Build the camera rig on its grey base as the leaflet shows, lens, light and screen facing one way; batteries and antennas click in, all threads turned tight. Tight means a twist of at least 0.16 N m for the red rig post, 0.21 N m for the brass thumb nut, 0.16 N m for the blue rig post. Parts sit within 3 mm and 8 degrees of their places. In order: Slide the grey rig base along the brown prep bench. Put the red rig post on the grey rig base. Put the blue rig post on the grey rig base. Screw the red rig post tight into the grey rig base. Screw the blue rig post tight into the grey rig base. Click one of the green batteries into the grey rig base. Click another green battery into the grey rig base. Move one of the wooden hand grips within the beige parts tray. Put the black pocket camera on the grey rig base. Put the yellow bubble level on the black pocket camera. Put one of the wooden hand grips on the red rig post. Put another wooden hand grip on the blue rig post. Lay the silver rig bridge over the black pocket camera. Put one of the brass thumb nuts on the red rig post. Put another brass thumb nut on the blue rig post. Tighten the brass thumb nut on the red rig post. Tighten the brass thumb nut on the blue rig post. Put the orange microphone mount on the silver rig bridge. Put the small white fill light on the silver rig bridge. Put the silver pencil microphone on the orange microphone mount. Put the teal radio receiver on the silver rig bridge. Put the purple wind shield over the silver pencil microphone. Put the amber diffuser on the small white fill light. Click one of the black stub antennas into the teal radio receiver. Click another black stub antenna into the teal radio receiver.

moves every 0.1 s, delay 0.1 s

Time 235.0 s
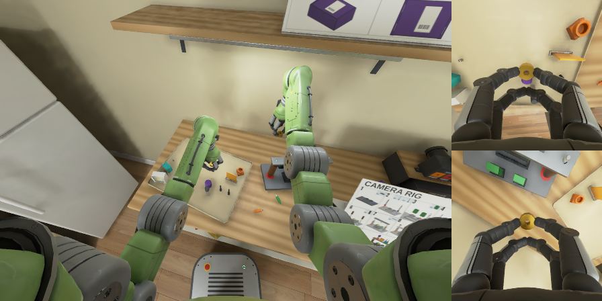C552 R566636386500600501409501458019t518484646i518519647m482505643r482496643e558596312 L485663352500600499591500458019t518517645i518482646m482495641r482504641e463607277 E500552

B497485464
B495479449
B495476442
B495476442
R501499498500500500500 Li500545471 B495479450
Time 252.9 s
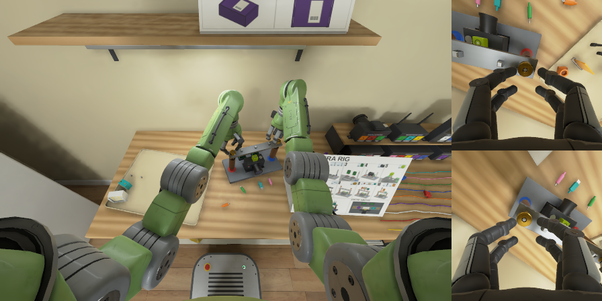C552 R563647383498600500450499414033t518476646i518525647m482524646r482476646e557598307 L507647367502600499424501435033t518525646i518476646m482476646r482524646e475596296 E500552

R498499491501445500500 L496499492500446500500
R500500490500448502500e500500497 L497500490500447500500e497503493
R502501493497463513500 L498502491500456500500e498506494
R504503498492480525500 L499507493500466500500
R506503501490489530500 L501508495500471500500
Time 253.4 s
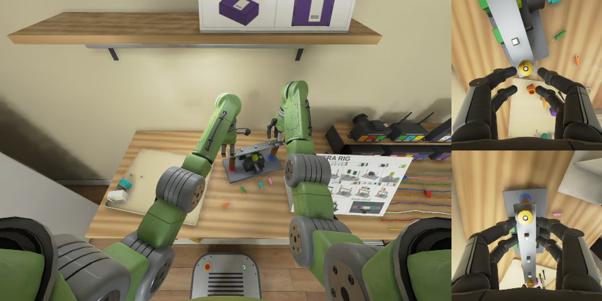C552 R563648380486599493533498406033t518476646i518525647m482524646r482476646e563594310 L505648363502600502506502400033t518525646i518476646m482476646r482524646e474597292 E500552

R505502500493494521500 L501506497499481500500
R502499499498498509500 L500501499500493500500
L498499498
L497499496500500499500
hold
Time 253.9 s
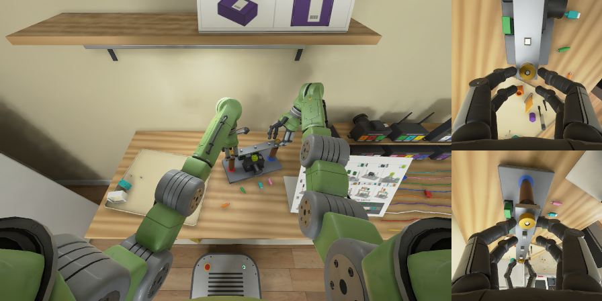C552 R564648379463591483541500409033t518476646i518525647m482524646r482476646e568589314 L505650362502600502529501404033t518525646i518476646m482476646r482524646e473597290 E500552

hold
hold
hold
R501499499 L500499500
L500499499
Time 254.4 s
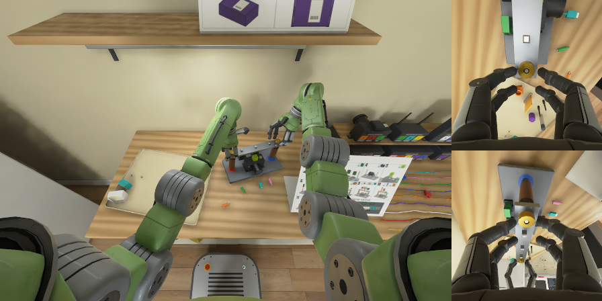C552 R564649380463591483541500409033t518476646i518525647m482524646r482476646e569589314 L505651362502600502529501404033t518525646i518476646m482476646r482524646e473597290 E500552

hold
hold
hold
R500500499t500504500i500496500m500496500r500504500 L499500500t500497500i500504500m500503500r500496500
R501501499t500509500i500490500m500491500r500509500 L500501500t500491500i500509500m500509500r500491500
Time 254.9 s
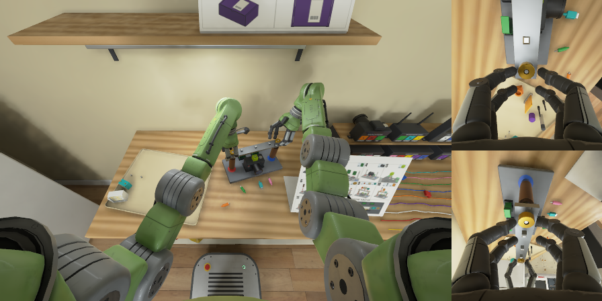C552 R564648380463591483541500409033t518476646i518525647m482524646r482476646e569589315 L506651362502600502529501404033t518525646i518476646m482476646r482524646e474597291 E500552

Rt500504499i500493498m500494499r500506499 Lt500497499i500505499m500504499r500495499
Rt500514495i500478492m500479492r500521492 Lt500487496i500520493m500520493r500480493
Rt500525487i500464479m500466481r500534481 Lt500476489i500535482m500534482r500467482
R499498499500503500500t500532482i500455471m500461474r500539474 L499499499500504500500t500468483i500543472m500540474r500460474
R499499500500521500500m500472481r500528481 L499499502500522500500m500528481r500472481
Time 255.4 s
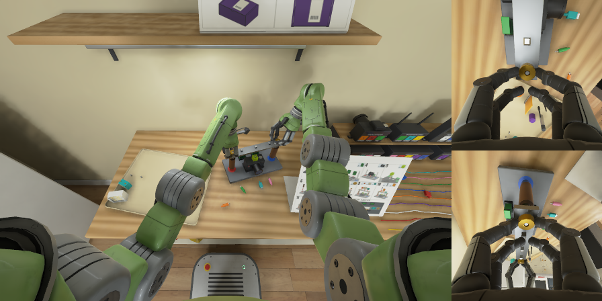C552 R565649380463591483540499408022t518482645i518520646m482505640r482495640e569589315 L506651362502600502528501404020t518518645i518483645m482495640r482505641e474598291 E500552

R499498502500540500500t501532483i500453469m500471481r500529481 L499499506501542500500t500468482i500544471m500529480r500471480
R498498502501549500500 L500499507501552500500i500544472m500529481
R495498502500551500500t500530484e497530482 L501499507500555500500e504507514
R493499503497549494500i500457471r500529480e495512487 L503499506500555499500e505507514
R492500504493546486500e490504493 L504499506500555499500e506505512
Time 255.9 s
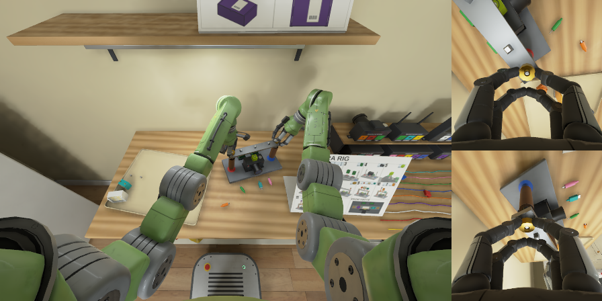C552 R565649383464593511464497407014t519486644i518516645m482504641r482495641e566606301 L505651366502600499447500415019t518518645i518483645m482495641r482505640e474601297 E500552

R492501506487544481500 L506499504500556499500
R494502509481542480500 L507499503501556500500
R498501508484545488500 L507498500509553501500
R501499506493549496500 L507496497519549500500
R504498502499552499500i500458473 L505496493525547496500
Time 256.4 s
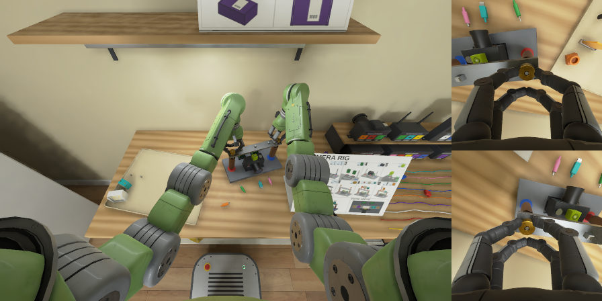C552 R567650385499600501403499476013t519486644i518515645m482505641r482495641e559600309 L511650368503599511401502510019t518517645i518482646m482495641r482505640e477609293 E500552

R506498499500553499500 L502496492526547492500
R507498498500552500500 L501498493517549492500
R507498498500552500500e503502502 L501499494506553497500e488510505
R508498496500553499500t500525485i500459473m500473481r500528481 L501500495501555500500
R509498494500552499500t500525486i500460474m500474482r500527482 L500500494500556500500
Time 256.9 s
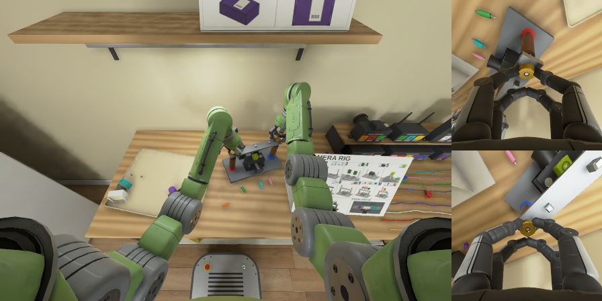C552 R570650385499600501420499561013t518487644i518516645m482505641r482495641e561604309 L514648366531593520443501582019t518517645i518482646m482495641r482505640e470620288 E500552

R509498493500552499500t500524487i500460475m500474483r500526483 L499500493500556500500
R509498491500553499500t500523487 L498500493500555501500
R508498490500553499500t500522488i500460476m500475484r500525484 L498500493502554505500
R507498489499553499500i500460476 L498501492505553510500
R506498488499553499500m500476485r500524485 L497503491512549517500t500470484i500545471m500529480e521482503
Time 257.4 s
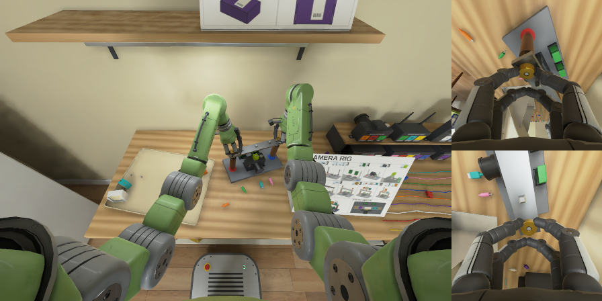C552 R571649381501600501516499599014t519488644i518518646m482505641r482495641e561609306 L515648361526595484551500586019t518517645i518482645m482495641r482505640e474608300 E500552

R505498487499553499500i500461477 L497504490519546521500e521496484
R502498489499553500500i500463479m500477486r500523486 L495503491519548516500
R499498492500550500500 L492502493512549508500t501468482
R498498495500533499500i500466480m500478486 L493500495506533503500
R499498496r500522487 L495500497502512501500
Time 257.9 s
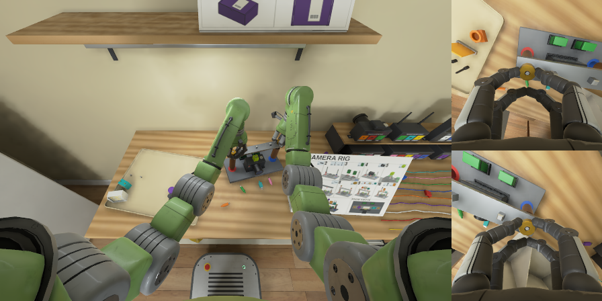C552 R570650378501600500586499551013t519487645i518516645m482505641r482495641e559614305 L512651359499600502598501522019t519518645i518483645m482495641r482505640e479613292 E500552

Rt499523488i500466481m500478487
Rt499522488 L497499498
Rt499518491i500472486m500482490r500518490 Lt499474487i500537479m500524485r500476485
R500498496500501500500t500507497i500488496m500493497r500507497 Lt500489496i500516494m500510495r500490495
R500497496t501500500i500501500m500501500r500499500 L497498498t500501500i500500501m500500501r500500501
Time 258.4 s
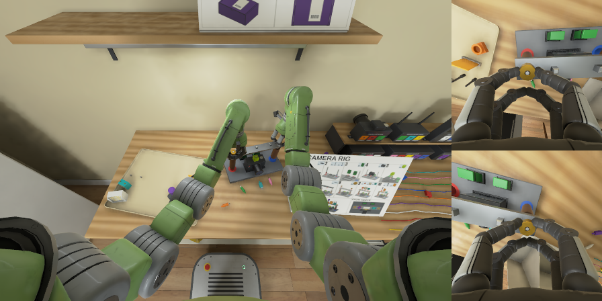C552 R570650377501600500587499549014t519486645i518516646m482505641r482494642e559614305 L512651359499600502598501520020t519519646i518483646m482495641r482505641e479614292 E500552

Rt500499500i500501500 Li500499500m500499500r500501500
Rt500499500i500501500m500501500r500499500 Lt500501500i500498500m500499500r500501500
Rt500499500i500501500m500501500r500499500 Lt500500499i500498499m500499499r500501499
R499498498500497500500t500496500i500504500m500506501r500494501 L499499499500497500500t500502499i500496499m500497499r500503499
R501493500500482500500t499492501i500506500m500512503r500488503 L501494500500483500500t500502499i500496500m500497500
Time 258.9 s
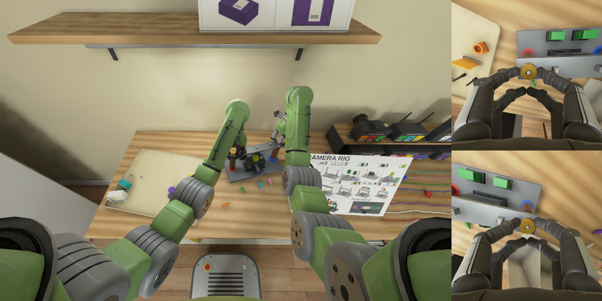C552 R570650377501600500587499550021t519483646i518520646m482507642r482492642e560613305 L511650359498600502598501521026t519523646i518481646m482492641r482508641e479613293 E500552

R503488502500465500500t499491501i500507500m500514504r500487504 L504488501500465500500i500497500r500502500
R504490504500454500500t499496501i500503500m500512503r500489503 L505490502500453500500
R503496505500448500500t500499500r500493502 L505496504500448500500m500494502r500506502
R502499506500446500500i500499500m500504501r500496501 L504499505500447500500t500499501i500498501m500490504r500510504
R501499507500445500500 L503498506500446500500t500500501m500489504r500512504
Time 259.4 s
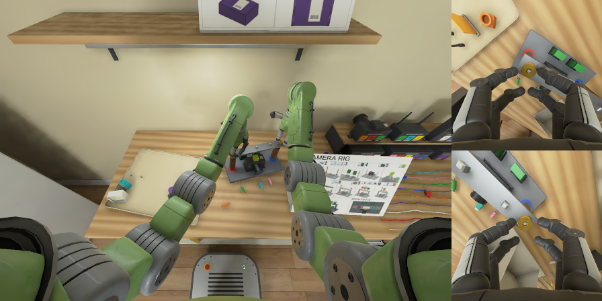C552 R572647381501600500518499598034t518476646i518525647m482523646r482477646e561608307 L514647362497600500548501588031t519524645i518478646m482486643r482514643e481604296 E500552

R498498506500445500500 L501499507500446500500m500491503r500509503
R496498506501446500500m500501500r500499500 L499499507501446500500m500494501r500506502
R495498505501446500500 L497499506500446500500t499500500i500499500m500496501
R494499504500446500500 L496498506500447500500r500502501
R493499504500446500500 L494499506500447500500
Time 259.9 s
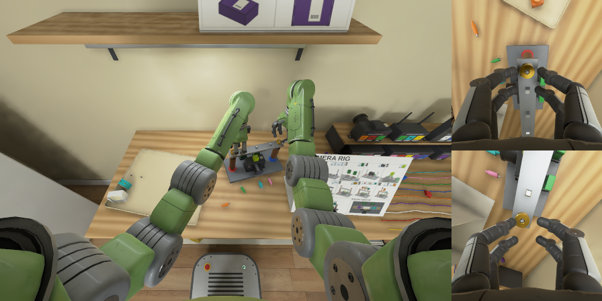C552 R571647385500600501425499566033t519476646i518525646m482524646r482476646e561602309 L514647366498600497449502586033t518524646i518476646m482476646r482523646e481596299 E500552

R491499503501445500500 L493500505500446500500
R491498500501445500500e498496500 L492499503501446500500r500501500e495496503
R491499499500446500500e498498501 L490501503501445500500e495504502
R491500498500446500500e498499503 L491500501500446500500e495504501
R491499496500446500500e499500501 L491499499500446500500e495504499
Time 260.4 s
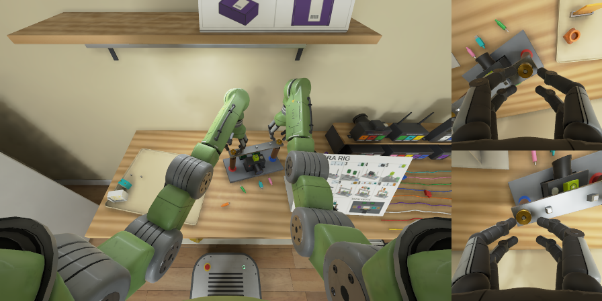C552 R567647385498600501405499468033t519476646i518525646m482524646r482476646e559600310 L510647368501600498400501501033t518524646i518475646m482475647r482524646e478594299 E500552

R492498494501446500500e498501501 L491499496500446500500e494501496
R493498492501445500500e498502500 L491499494500446500500e494502495
R494499490501445500500 L492499492500446500500
R496500490500446500500e499500497 L493499492500446500500e496504494
R498499491500446499500e499500500 L495499492500446500500e497504494
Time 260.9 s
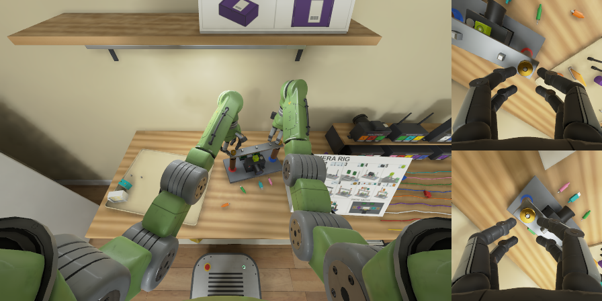C552 R564647383498600500469499405033t519476646i518525646m482524646r482476646e558602307 L507648366502600500439501421033t518524646i518475646m482475647r482525646e475596295 E500552

R500499492500447501500 L497500491500448500500
R502500494498462512500 L499502492500457500500e499503495
R504504497493480524500 L500506493499466500500e500507497
R506504500489490529500 L500508495500472500500
R505501500492494522500 L501506497500480500500
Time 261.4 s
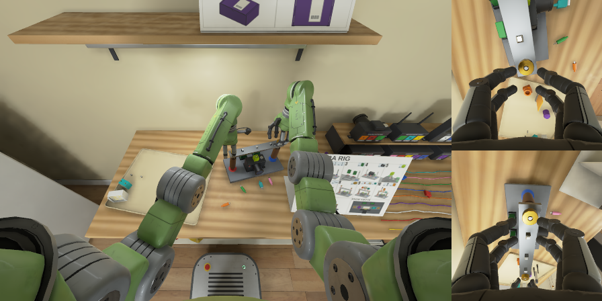C552 R565648380472595486539498408035t519476646i518526647m482524646r482476646e567593314 L506649363502600502521502402033t518524646i518475646m482475647r482525646e474597292 E500552

R502499499497498510500
Ri500497500
R498497498501500500500
R498498498
Ri500496499
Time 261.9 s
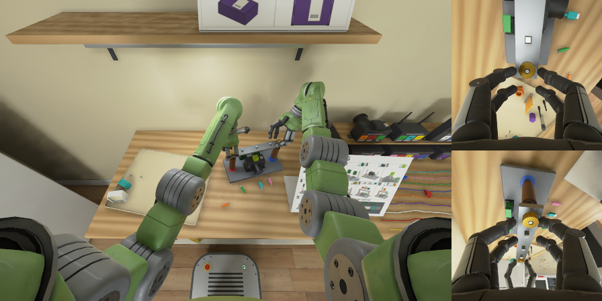C552 R565648380463591483541499409035t519476646i518527647m482524646r482476646e569590315 L506650363502600502528501404033t518524646i518475646m482475647r482525646e474597291 E500552

Ri500496499
R499498499i500496499
R499493498i500495499
R499489497
R501490496i500495498
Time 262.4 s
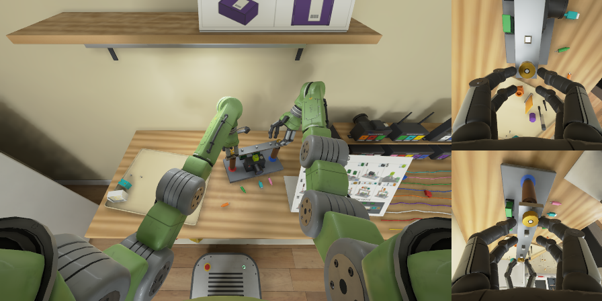C552 R565645380463591483541499409033t519476646i518524647m482524646r482476646e569589315 L506650363501600502528501404033t518524646i518475646m482475647r482525646e474597291 E500552

R503497494i500497499
R503506494i500501500
R501510496i500503501
R499506498
hold
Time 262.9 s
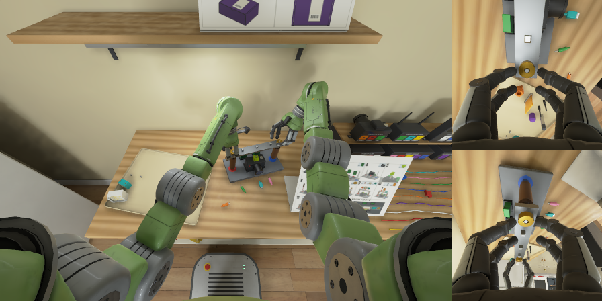C552 R566648378463591483541499409032t519476646i518524646m482524646r482476646e570591314 L506650363502600502528501404033t518524646i518475646m482475647r482525646e474597291 E500552

hold
hold
hold
hold
R498498498
R498498497
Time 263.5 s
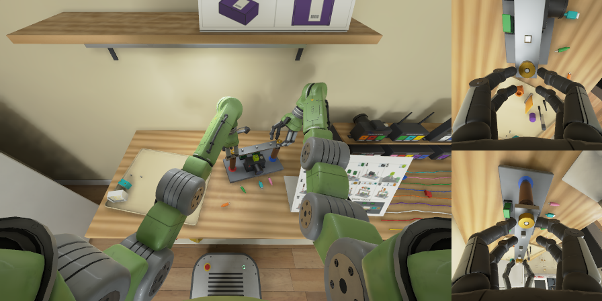C552 R566648379463591483541499409032t519476646i518524647m482524646r482476646e570591314 L506650363502600502528501404033t518524646i518475646m482475647r482525646e474597291 E500552

hold
hold
Ri500499500
R499500498t500505500i500495500m500494500r500506500 L500500499t500495500i500506500m500506500r500494500
Rt500510500m500490500r500510500 L501501500t500493500i500507500m500507500r500493500
R499500498t500504500i500495500m500494500r500505500 Lt500492498i500513496m500513496r500487496
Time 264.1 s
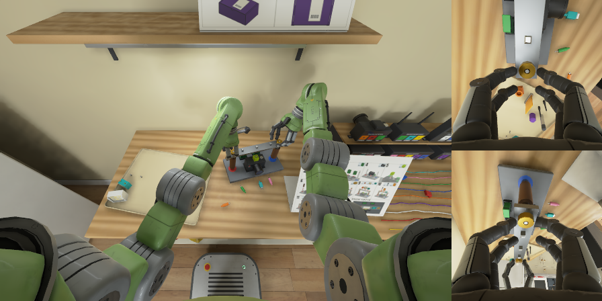C552 R566648378463591483541499409026t519479647i518521647m482520646r482480647e570591314 L506650363502600502528501404026t518521646i518479647m482479647r482521647e474597291 E500552

Rt500499500i500495500m500495500r500505500 L500500499t500501500i500500501m500502500r500499500
Rt500507497i500490497m500492497r500508497 Li500498500m500503500r500497500
R499499498500504500500t500521492i500473488m500475488r500526488 L499499499500503500500t500487496i500518494m500514495r500486495
R498500500500522500500t500528487i500466482m500469482r500532482 L499500502500523500500t500474488i500535481m500533482r500467482
R498499502500541500500t500521492i500475489m500484492r500517492 L499500506500544500500t500466482i500546470m500540472r500460472
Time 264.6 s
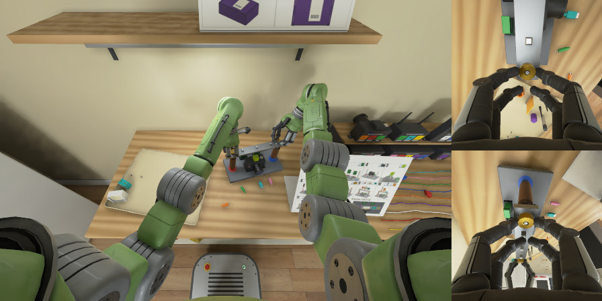C552 R566648379461592488527499404020t518482646i518518646m482505641r482495642e570596311 L507650363502600501514501401020t518518646i518482646m482494642r482506642e475598292 E500552

R499499502500550500500t500519492r500512494 L500499507500553499500i500544471m500530478r500470478
R500499502499552499500t500522491i500471486m500484492r500516492 L501499507500555499500t500467482i500544471m500530479r500470479
R499500502496549493500t500525488i500467482m500479488r500521488 L503499506501555500500
R499501503492546487500t500529486i500463479m500476485r500524485e491509495 L504499505501555500500e506507512
R499502505485544482500t501531483i500461476m500473482r500527481 L506499504501556499500
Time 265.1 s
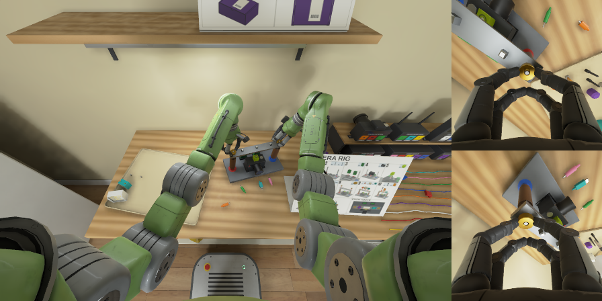C552 R566648382475596517440498420020t518481646i518517646m482505642r482495642e565613300 L508650368502600499422501437019t518517645i518483646m482495641r482505641e476600298 E500552

R500503505479543481500t501533482i500458473m500471480r500530479 L506499502502555500500
R502502504483546488500t501532482i500459474m500472481r500529480 L507498500509553501500
R505500501492550495500t500531483 L506497497518550500500
R507498499497551499500 L505496493525547495500
R507498497499552500500 L503496492527546491500
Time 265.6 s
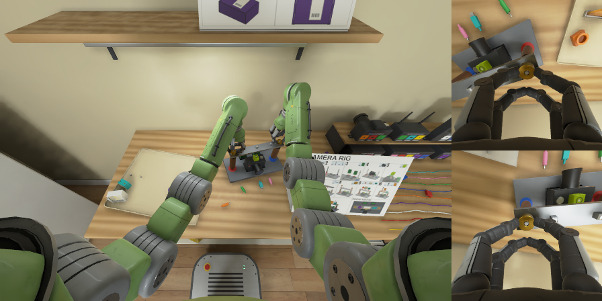C552 R570649384499600501400499508019t518483646i518518646m482505641r482495642e560607309 L512648368512597523408502539019t519517645i518482646m482495641r482505641e475613290 E500552

R506498496500552500500 L501498493517549491500
R506498495500552500500e502502501 L502499494506553496500e487509506
R506499494500552500500 L501500494501555499500
R505498492499552500500 L500500494500555499500
R503498491499552500500 L499500494500555499500
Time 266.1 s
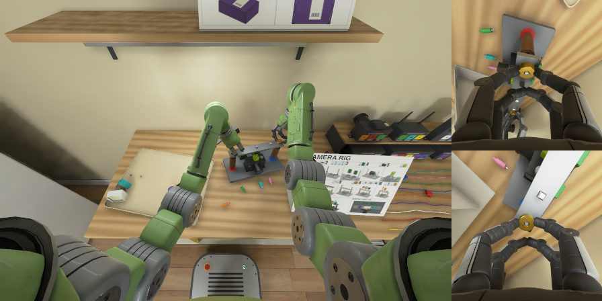C552 R573649382500600502444499583019t517483646i518518646m482505641r482495642e561610308 L515648365535593509473501596019t518517645i518482646m482495641r482505641e469618291 E500552

R502499491500552500500 L498500493500556500500
R500498490500551500500 L498500493501555503500
R499498490499551500500e500499497 L498501493504553508500
R497498491499551500500t501529484i499458474r500528481 L497503492512549516500
R496499491500552500500i499458474 L497504491519546520500
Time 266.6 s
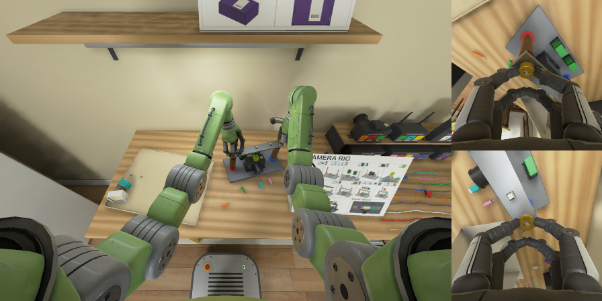C552 R573651378502600500547499588019t518483646i518518646m482505641r482495642e561614305 L514650361511599488573500568019t518517645i518482646m482495641r482505641e476609301 E500552

R495498491500552500500i499459475m500473482 L495503492519547514500
R494498493499548500500i499459475 L493502494513547507500
R495498495500530500500i499458474 L494500496506530503500
Ri499458474 L496499498502511501500
Ri499458474e500494500 Le497490496
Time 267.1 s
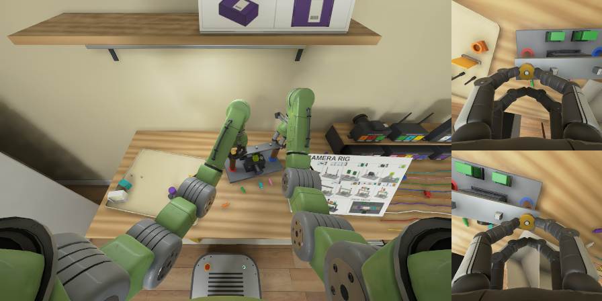C552 R572651376502600500587499549019t519483646i518518646m482505641r482495642e560616304 L512651360498600502598501520019t518517645i518482646m482495641r482505641e480617295 E500552

R499498498i499458474
Ri499458474
Ri499458474 Le497489497
Ri499458474
Ri499458474
Rt500523489i499467483m500479487r500522487 Lt501476488i500536480m500524485r500476486
Rt500508497i500488496m500492496r500508496 Lt500491497i500514495m500509496r500491496
R499497498t500499500i500500501m500500501r500499500 Lt500501500i500500501m500500501r500501500
Rt500499500i500501500m500501500 L498498499t500501500i500499500m500499500
Rt500498500i500501500m500501500r500499500 Lt500501500i500498500m500499500r500501500
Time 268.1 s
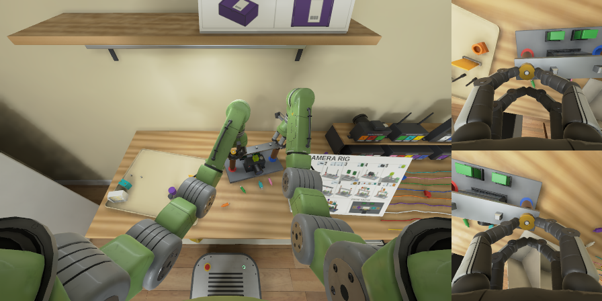C552 R571650376502600500587499549023t519481646i518520647m482506642r482493643e560614304 L512651360498600502598502520022t518519646i518481646m482494642r482507642e480617295 E500552

Ri500501499m500502499r500499499 Lt500501499i500498499m500498499r500501499
R500497499500497500500t500495500i500505500m500508501r500493501 L499498499500496500500t500504500i500495500m500493501r500507501
R501492500500481500500t500494500i500506500m500512503r500487503 L502493500500480500500t500506500m500488503r500512503
R503487502500463500500t500495500i500504500m500513504r500486504 L505488501500463500500m500487504r500513504
R504490504500452500500t500499500i500501500m500510503r500489503 L505491502501453500500t500502500m500489503r500511503
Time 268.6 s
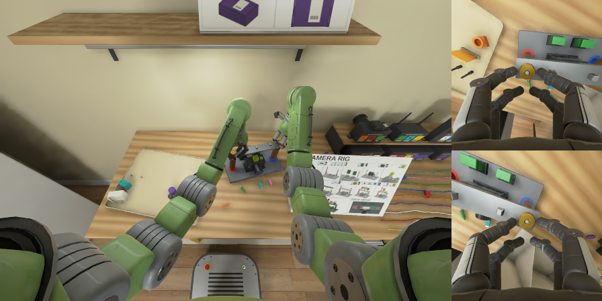C552 R573648376502600500569499572035t519475646i518526647m482517645r482483645e561611304 L513648360498600501588502548033t518525646i518476646m482483645r482517644e481613296 E500552

R503495505500448500500i500499500m500507502 L505496503501449500500t501499501m500493502r500507502
R502499506500446500500r500496501 L504499505500447500500
R500499507500446500500 L502499506500446500500
R498498507500446500500 L500499507500446500500m500498500r500501501
R496498506501446500500m500501500 L499499507500446500500r500504501
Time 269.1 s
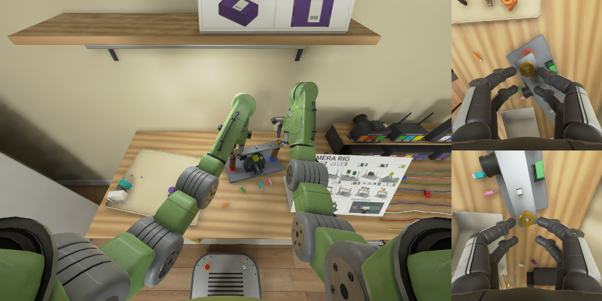C552 R573647381501600501465500594034t519475646i518525647m482524647r482476647e561606307 L515648364497600498496502600033t519524647i518475646m482476646r482523646e482604298 E500552

R495499505501445500500 L497499507501446500500m500499500r500503501
R494499505500445500500 L495499506501447500500r500501500
R492499503500446500500 L494499505500447500500
R491498502501446500500 L493499504500446500500
R491499500501446500500 L492499503501446500500
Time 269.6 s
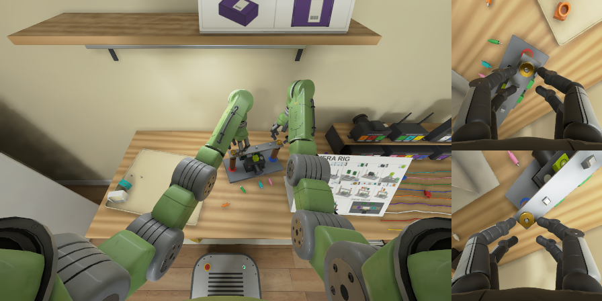C552 R570647384499600501402499517034t519475646i518525647m482525647r482476647e560601308 L513647368500600497412501548033t519524647i518475646m482474647r482525646e481597301 E500552

R491499499500446500500 L491500502500446500500
R491499498500446500500 L490499500500446500500
R491498496500446500500 L490499498500446500500
R492499493501445500500 L491499496500446500500e494503496
R493499492501445500500e498498497 L492499494500447500500e494505495
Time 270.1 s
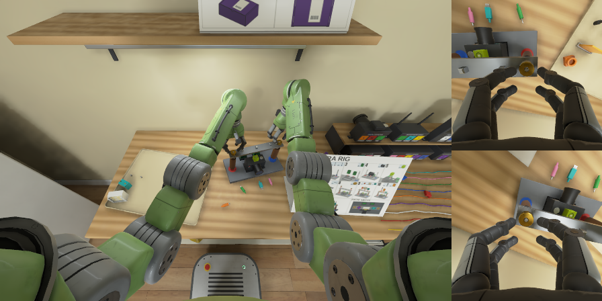C552 R566647382498600500435499424034t519475646i518525647m482525647r482476647e559597306 L509648368502600498413501450033t519524647i518475646m482475646r482525646e477594298 E500552

R495499491500446500500 L492499493500447500500
R497499491500446500500e499497500 L493499493500446500500e495503493
R498499491500446500500e500501500 L495500491500446500500e497507493
R499499491500449502500e499503500 L497500491500448500500e498505493
R502501494498464514500 L499503493500456500500e499505495
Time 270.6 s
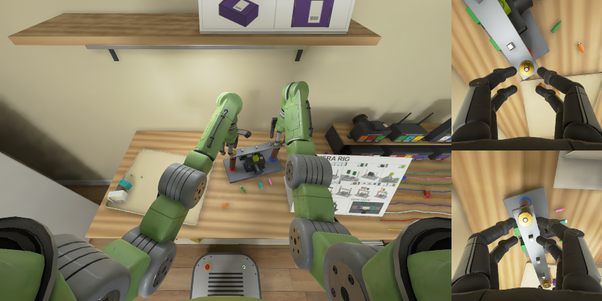C552 R565647379495600497527499404034t519475646i518525647m482525647r482476647e558598304 L506648364502600501495501400033t519524647i518475646m482475646r482525646e475597293 E500552

R505505497492481526500 L500507493500466500500
R507504501489489530500e534467532 L501508495500472500500
R505502500493494520500e523474523 L501505497500482500500e500500499
R501499499498499508500 Le500501502
R498498497
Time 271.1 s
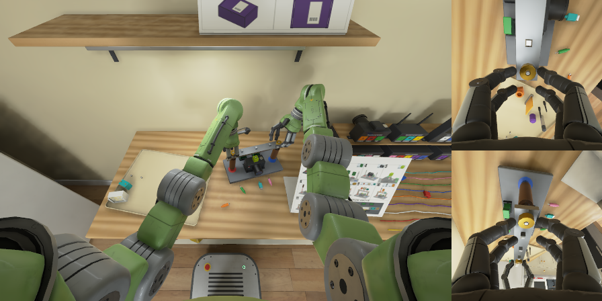C552 R566649378463591482541499409033t519475646i518525647m482525647r482476647e569587313 L506651363502600502529501404033t519524647i518475646m482475646r482525646e474598290 E500552

hold
hold
hold
L499500499
hold
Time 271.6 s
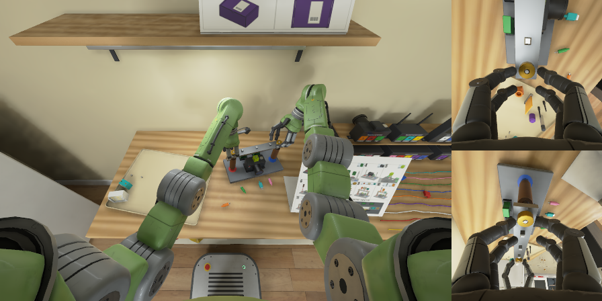C552 R566649378463591483541499409033t519475646i518525647m482525647r482476647e570587314 L507651363502600502529501404033t519524647i518475646m482475646r482525646e474598291 E500552

hold
hold
hold
R499499498t500504500i500495500m500495500r500505500 L498500498t500494500i500504500m500505500r500495500
R499501498t500510500i500490500m500490500 L499501499i500510500m500510500r500490500
